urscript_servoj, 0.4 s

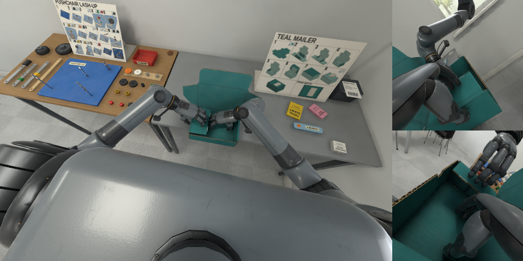R joints 14 32 -39 108 60 -70 -48, 434 -50 818, 0 1 -100, -1 100 1, 70, tips 17 2 123, 27 89 125, 6 88 124, -16 90 121. L joints 1 40 -24 123 79 -68 -54, 397 80 889, 0 -28 -96, -3 96 -28, 56, tips 17 -11 124, 27 -83 125, 6 -85 125, -16 -83 121. Torso joints 723. Base. Head 12 66. Camera 105 13 1455, 41 9 -91, 21 -98 0
servoj([0.2386, 0.5524, -0.6743, 1.8824, 1.0515, -1.2233, -0.8309]) # right
rq_move(70) # right
set_thumb([0.017, 0.002, 0.123]) # right
set_index([0.027, 0.089, 0.125]) # right
set_middle([0.006, 0.088, 0.124]) # right
set_ring([-0.016, 0.090, 0.121]) # right
servoj([0.0176, 0.7058, -0.4147, 2.1395, 1.3868, -1.1797, -0.9412]) # left
rq_move(106) # left
set_thumb([0.017, -0.011, 0.124]) # left
set_index([0.027, -0.083, 0.125]) # left
set_middle([0.006, -0.085, 0.125]) # left
set_ring([-0.016, -0.083, 0.121]) # left
set_torso([0.723])
set_base([0.000, 0.000, 0.0000])
set_head([0.2104, 1.1455])

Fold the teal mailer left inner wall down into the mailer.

servoj([0.2401, 0.5453, -0.6885, 1.8484, 1.0411, -1.2141, -0.8420]) # right
rq_move(72) # right
set_thumb([0.017, 0.004, 0.123]) # right
set_index([0.027, 0.090, 0.125]) # right
set_middle([0.006, 0.089, 0.125]) # right
servoj([0.0954, 0.7169, -0.5401, 2.1313, 1.1813, -1.2190, -0.7908]) # left
rq_move(186) # left
set_thumb([0.019, -0.036, 0.120]) # left
set_index([0.026, -0.068, 0.123]) # left
set_middle([0.006, -0.077, 0.123]) # left
set_ring([-0.016, -0.078, 0.121]) # left
set_torso([0.722])
set_base([0.000, 0.000, 0.0003])
